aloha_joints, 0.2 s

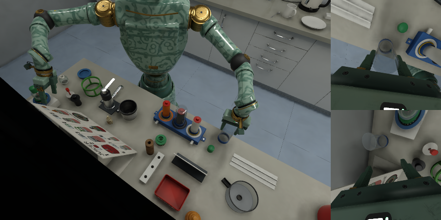R joints 76 83 -67 110 98 -93 -33, 483 -480 178, 32 -15 -93, -94 0 -33, 80. L joints 69 46 -47 69 107 -122 -145, 580 407 115, 2 -2 -100, -35 -94 1, 57. Torso joints 286. Base. Camera 1021 99 898, -57 -1 -82, -5 100 3
[1.212, 0.801, -0.825, 1.210, 1.860, -2.137, -2.523, 0.52, 1.325, 1.451, -1.164, 1.914, 1.719, -1.622, -0.578, 0.73, 0.286, 0.000, 0.000, 0.000]

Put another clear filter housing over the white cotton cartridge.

[1.315, 0.810, -0.877, 1.244, 1.991, -2.254, -2.285, 0.44, 1.325, 1.451, -1.164, 1.913, 1.718, -1.621, -0.580, 0.73, 0.286, 0.000, 0.000, 0.000]
